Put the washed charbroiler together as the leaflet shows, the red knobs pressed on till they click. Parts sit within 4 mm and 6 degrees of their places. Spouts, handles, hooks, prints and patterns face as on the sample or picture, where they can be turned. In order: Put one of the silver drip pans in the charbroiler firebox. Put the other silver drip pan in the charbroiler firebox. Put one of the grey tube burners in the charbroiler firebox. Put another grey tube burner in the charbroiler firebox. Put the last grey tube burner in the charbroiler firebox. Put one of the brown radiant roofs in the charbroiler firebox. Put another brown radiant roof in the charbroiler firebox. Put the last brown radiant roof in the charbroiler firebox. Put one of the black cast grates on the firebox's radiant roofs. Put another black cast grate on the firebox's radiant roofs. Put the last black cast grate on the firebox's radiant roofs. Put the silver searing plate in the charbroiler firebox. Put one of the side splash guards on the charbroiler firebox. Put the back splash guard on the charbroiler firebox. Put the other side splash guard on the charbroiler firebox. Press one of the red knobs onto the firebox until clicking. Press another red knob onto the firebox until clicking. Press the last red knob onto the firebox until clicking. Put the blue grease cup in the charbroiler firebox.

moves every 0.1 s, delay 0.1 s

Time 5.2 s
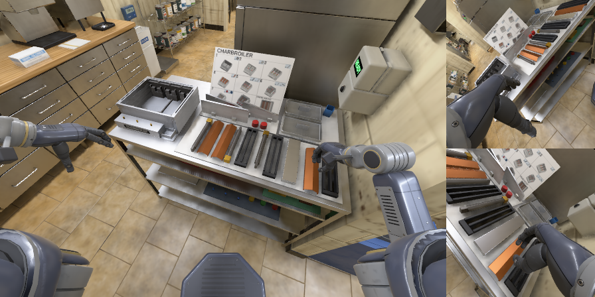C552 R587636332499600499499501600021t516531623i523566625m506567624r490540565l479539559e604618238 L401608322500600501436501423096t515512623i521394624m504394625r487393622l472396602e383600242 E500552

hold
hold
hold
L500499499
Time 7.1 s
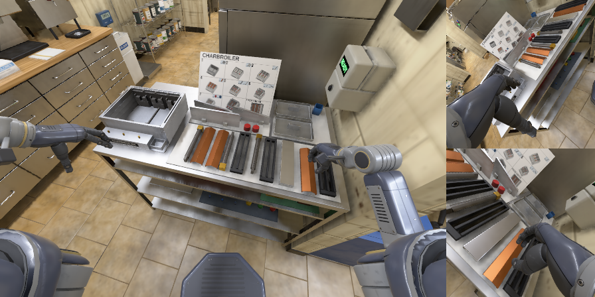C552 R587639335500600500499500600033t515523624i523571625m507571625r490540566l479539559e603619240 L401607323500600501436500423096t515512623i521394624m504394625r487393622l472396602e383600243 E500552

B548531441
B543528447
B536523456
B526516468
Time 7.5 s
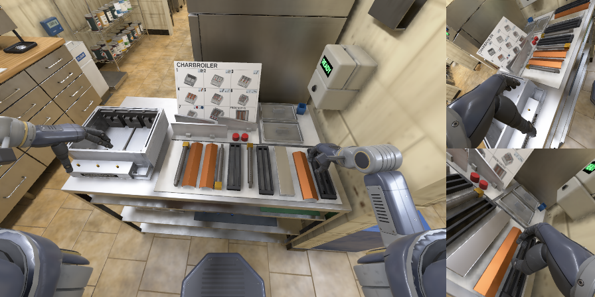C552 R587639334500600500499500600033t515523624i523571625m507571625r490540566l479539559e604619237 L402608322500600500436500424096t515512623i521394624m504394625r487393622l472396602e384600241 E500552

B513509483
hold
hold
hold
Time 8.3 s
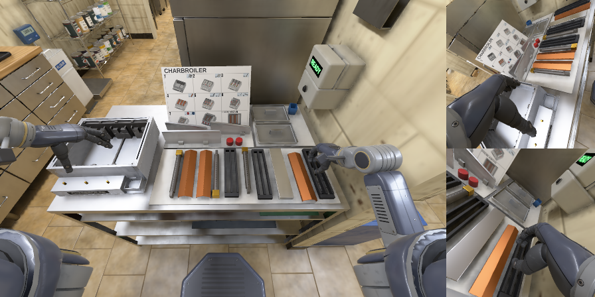C552 R587639334500600500499500600033t515523624i523571625m507571625r490540566l479539559e603619239 L401608322500600500436500423096t515512623i521394624m504394625r487393622l472396602e383600242 E500552

hold
hold
hold
R499500501
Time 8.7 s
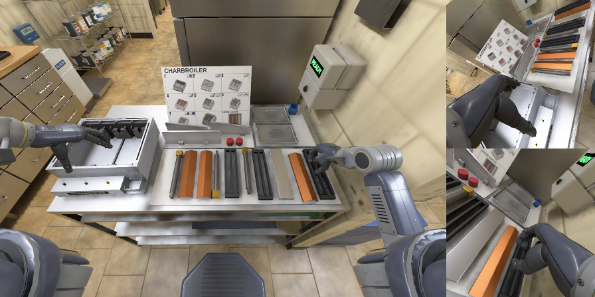C552 R587639334500600500499500600033t515523624i523571625m507571625r490540566l479539559e603619238 L401608322500600500436500423096t515512623i521394624m504394625r487393622l472396602e383600242 E500552

R497500503
R492499508
R487499514
R483500522
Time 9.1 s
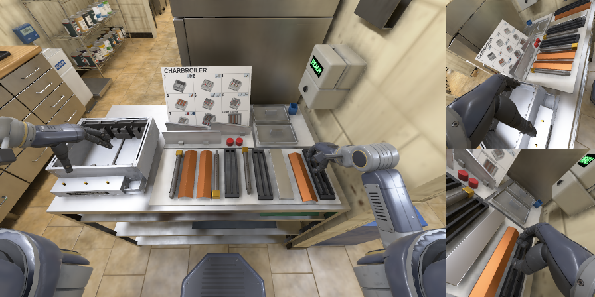C552 R585639336500600500499500600033t515523624i523571625m507571625r490540566l479539559e603619241 L401608322500600500436500423096t515512623i521394624m504394625r487393622l472396602e383600241 E500552

R481500530
R481499538
R483499544e503485545
R485500549e500481548
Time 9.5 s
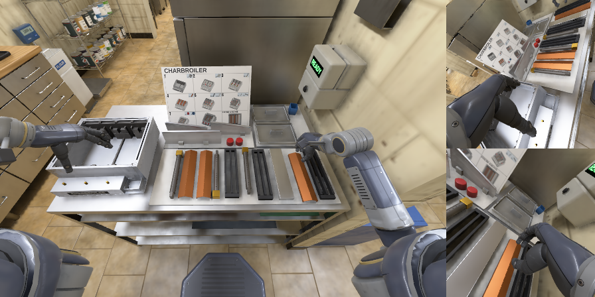C552 R577639349500600499499501600033t515523624i523571625m507571625r490540566l479539559e605616255 L401608322500600500436500423096t515512623i521394624m504394625r487393622l472396602e383600242 E500552

R486499554e495480551
R488500560e489478553
R490502563501501500500e482476553
R492509559e477479546
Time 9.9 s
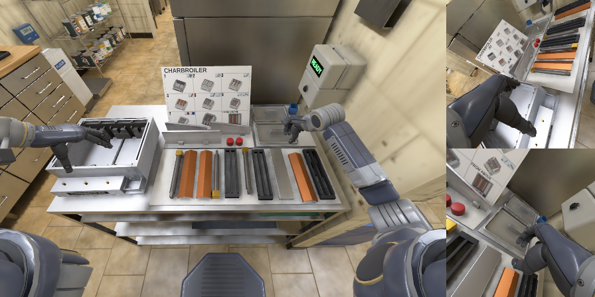C552 R571639373500600499499501600033t515523624i523571625m507571625r490540566l479539559e603607278 L401607322500600500436500423096t515512623i521394624m504394625r487393622l472396602e383600241 E500552

R495516549e476484537
R499515531
R501511515
R502506505
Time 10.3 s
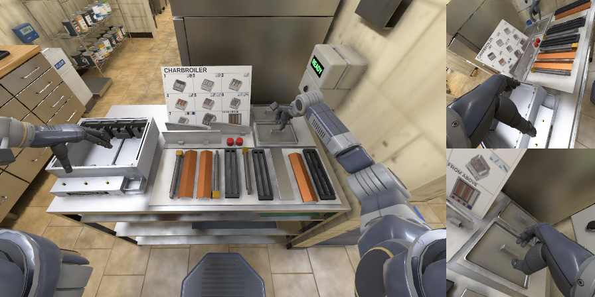C552 R568644394500600499499501600033t515523624i523571625m507571625r490540566l479539559e594599294 L401608322500600500436500423096t515512623i521394624m504394625r487393622l472396602e383600241 E500552

hold
hold
hold
hold
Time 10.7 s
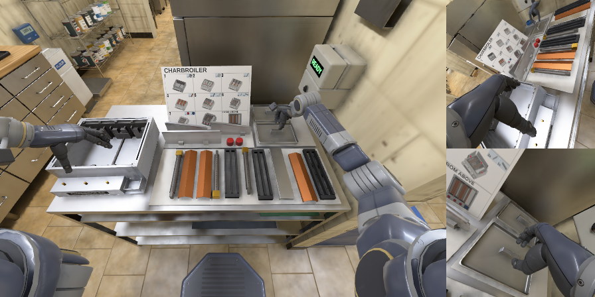C552 R568646396500600500500500600033t515523624i523571625m507571625r490540566l479539559e592600295 L401607322500600500436500423096t515512623i521394624m504394625r487393622l472396602e383600241 E500552

R501503498
R502506497
R502510497501500499500
R502513498
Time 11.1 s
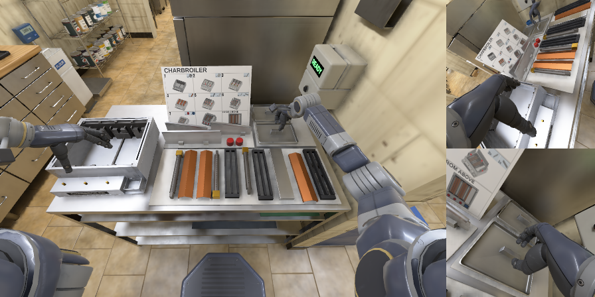C552 R568647396500600500500500600033t515523624i523571625m507571625r490540566l479539559e592600294 L401607322500600500436500423096t515512623i521394624m504394625r487393622l472396602e383600241 E500552

R501516498
R500518498
R500515499
R501511499
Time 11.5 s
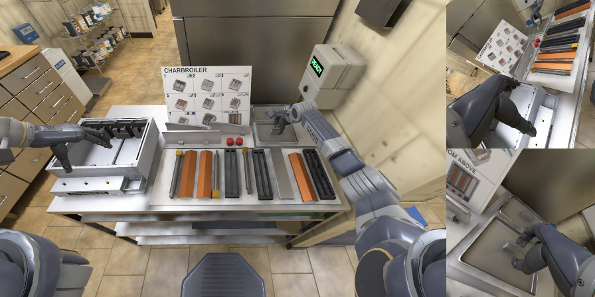C552 R569654395501600501500499600033t515523624i523571625m507571625r490540566l479539559e591603293 L401607322500600500436500423096t515512623i521394624m504394625r487393622l472396602e383600241 E500552

R501505499
hold
hold
Rt500505500i500496500m500496500
Rt500506500m500495500
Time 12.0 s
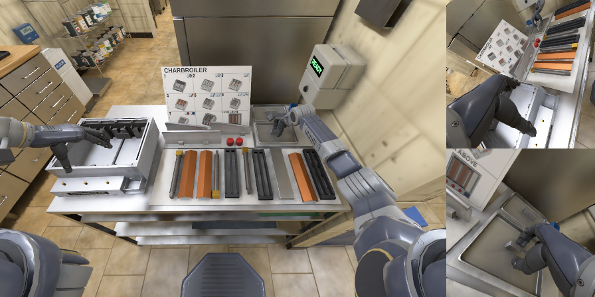C552 R569657395501600501500499600033t515523624i523571625m507571625r490540566l479539559e590604293 L401607322500600500436500423096t515512623i521394624m504394625r487393622l472396602e383600241 E500552

Ri500496500m500495500
Rt500505500i500496500m500495500
Rt500504500i500496500m500495500
Rt500504500i500495500m500495500
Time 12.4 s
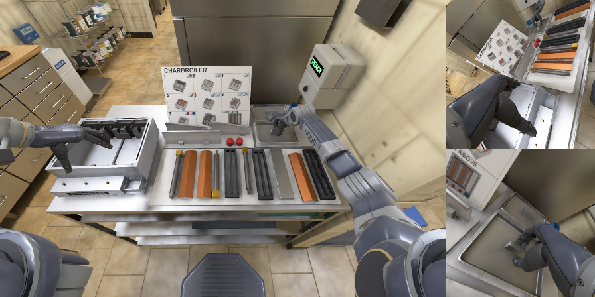C552 R569657395501600501500499600021t515529624i523566625m506565625r490540566l479539559e590604293 L401607322500600500436500423096t515512623i521394624m504394625r487393622l472396602e383600241 E500552

Rt500504500i500495500m500495500
Rt500504500i500495500m500500499
Rt500505500i500495500m500501500
Rt500505500i500497500m500501500
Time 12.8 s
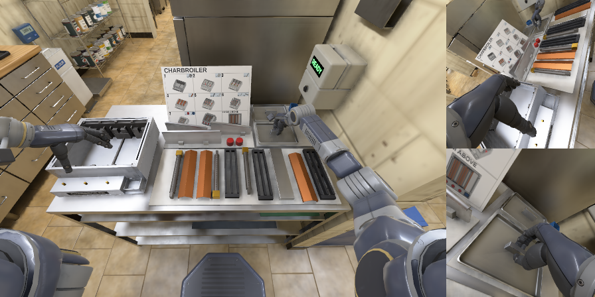C552 R569657395501600501500499600011t515534624i523560625m507560625r490540566l479539559e590604293 L401607322500600500436500423096t515512623i521394624m504394625r487393622l472396602e383600241 E500552

Rt501504498i500498499m500497499
Rt501512495i499494497m499493497r500501498l500500498
Rt502520492i498489496m499490496r500500497
Rt502521492i498489496m499490496r500500497l501500497
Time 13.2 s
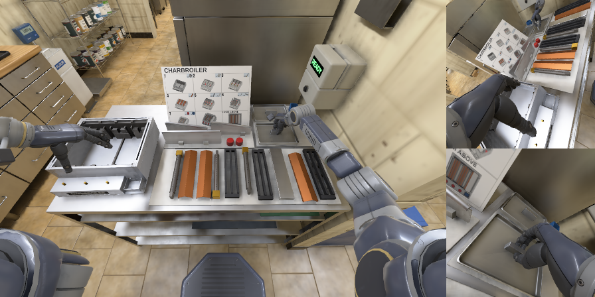C552 R569657395501600501500499600008t515536624i524559625m506560625r490540565l479539559e590604293 L401607322500600500436500423096t515512623i521394624m504394625r487393622l472396602e383600241 E500552

Ri498489496r500500497
Rr500500497l501501498
Rr500500497l500500498
Rr500500497l500500498
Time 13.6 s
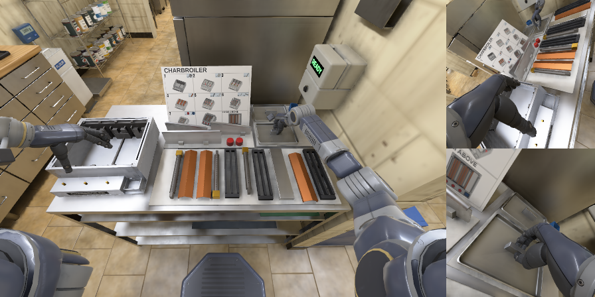C552 R569657395501600501500499600007t515537624i524558625m506559625r490540561l479539556e590604293 L401607322500600500436500423096t515512623i521394624m504394625r487393622l472396602e383600241 E500552

hold
R500498499r500501498l500501498
R500494499
R501488499
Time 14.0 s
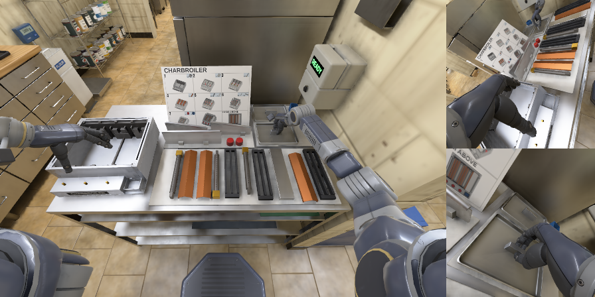C552 R569657395501600500500500600007t515537624i524558625m506559625r491540558l479540553e590604293 L401607322500600500436500423096t515512623i521394624m504394625r487393622l472396602e383600241 E500552

R502483498500498500500i498489496r499501499l500501498
R502480496500496500500
R502481491500491499500e510494497
R500480488501485498500r500501499l500501500e513494494
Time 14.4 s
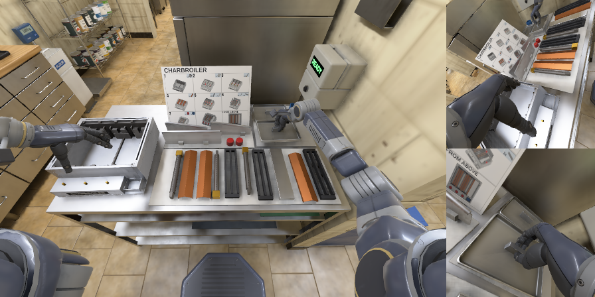C552 R569650394501600501495500600007t515537624i523558625m506559625r490541557l478541551e592603293 L401607322500600500436500423096t515512623i521394624m504394625r487393622l472396602e383600241 E500552

R490468486501479497500e512490497
R477453486501475497500e509484504
R459443488501474497500e502478514
R445442491501474497500e492474523
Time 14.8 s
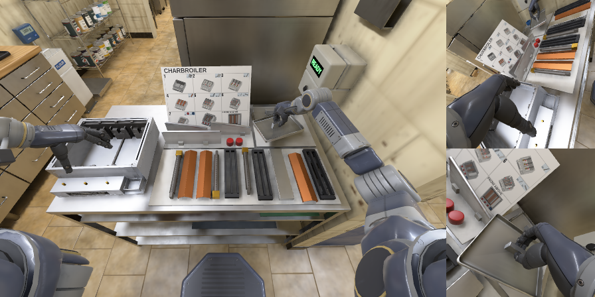C552 R562635389505600503463499593007t515537624i523558625m506559625r490542556l478542551e597599291 L401608322500600500436500423096t515512623i521394624m504394625r487393622l472396602e383600241 E500552

R438451495501477497500e483475526
R442464498501481498500e479479524
R460480499501488499500e483487517
R480491499501494500500
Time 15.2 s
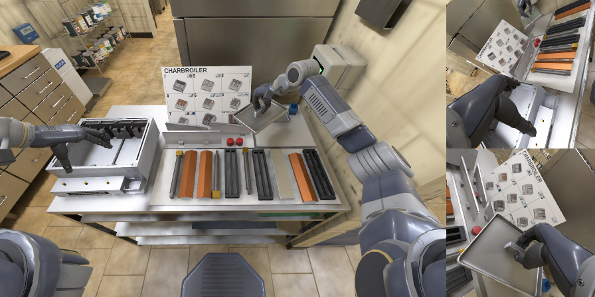C552 R538617388508599507435500576007t515537624i523558625m506559625r490542556l478542551e592589301 L401608322500600500436500423096t515512623i521394624m504394625r487393622l472396602e383600241 E500552

R494497498
hold
hold
hold
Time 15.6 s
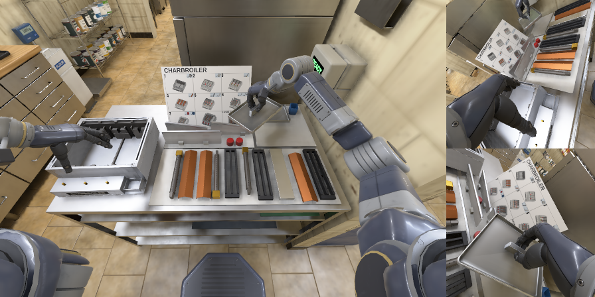C552 R534616388508599508433499574007t515537624i523558625m506559625r490542556l478542551e590587303 L401607322500600500436500423096t515512623i521394624m504394625r487393622l472396602e383600241 E500552

hold
B500500505
B499499515
B498497526
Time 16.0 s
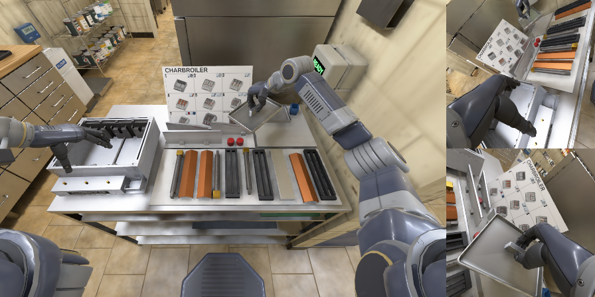C552 R535616388507599508433499574007t515537624i523558625m506559625r490542556l478542551e590587302 L401607322500600500436500423096t515512623i521394624m504394625r487393622l472396602e383600241 E500552

B498496536
B498495545
B497495553
B496494561
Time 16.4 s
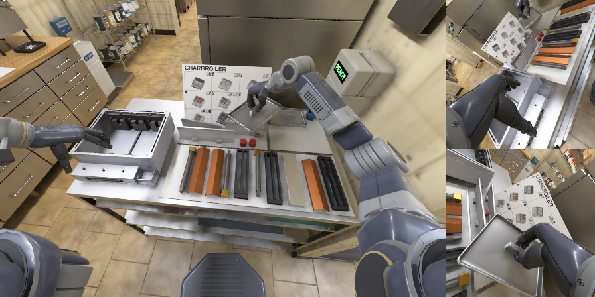C552 R535616388507599508433499574007t515537624i523558625m506559625r490542556l478542551e591587301 L401607322500600500436500423096t515512623i521394624m504394625r487393622l472396602e383600243 E500552

B496493567
B496493572
B496493575
B496492578
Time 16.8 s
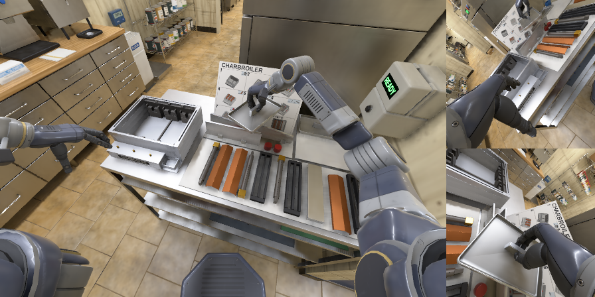C552 R535616388507599508433499574007t515537624i523558625m506559625r490542556l478542551e592587301 L401607322500600500436500423096t515512623i521394624m504394625r487393622l472396602e383600244 E500552

B496491579
B495492578
B495493575
B496493571
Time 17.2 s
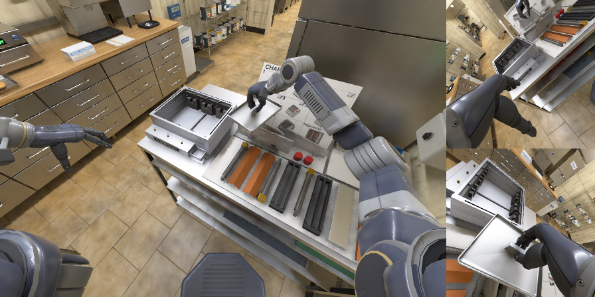C552 R535616388507599508433499574007t515537624i523558625m506559625r490542556l478542551e592587301 L401607322500600500436500423096t515512623i521394624m504394625r487393622l472396602e383600244 E500552

B497493566
B497494559
B497495552
B497496544
